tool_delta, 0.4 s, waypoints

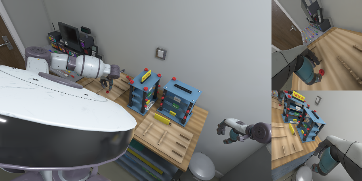R 522 695 415, 0 100 1, -3 -1 100, 31, tips 22 32 153, 33 84 154, 9 83 154. L -199 814 923, 0 100 0, 78 0 -63, 34, tips 21 -31 153, 34 -85 155, 9 -85 155. Base. Camera 890, 3 67 74, 100 -5 0

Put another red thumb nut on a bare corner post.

R500500499500500500499t500500500i500500500m500500500 L500496550500500499501t500500500i500500500m500500500 B500500500
